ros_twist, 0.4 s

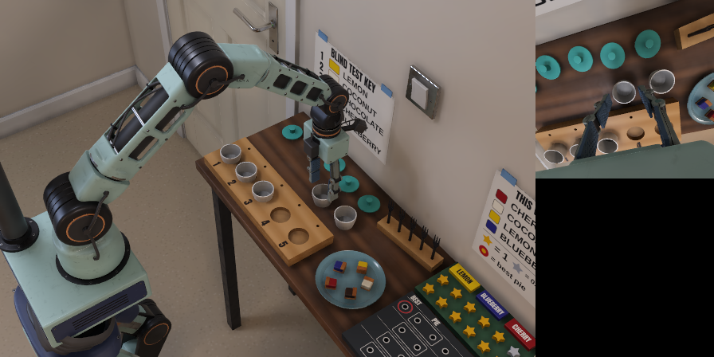R 588 -39 885, 0 0 -100, -1 -100 0, 60. Base. Camera -136 -929 2164, 36 57 -74, 83 -56 -2

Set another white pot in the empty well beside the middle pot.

twist: {linear: {x: 0.000, y: 0.001, z: -0.005}, angular: {x: 0.00, y: 0.00, z: 0.00}}
gripper: {position: 0.060}
cmd_vel: {linear: {x: 0.000, y: 0.000}, angular: {z: 0.000}}
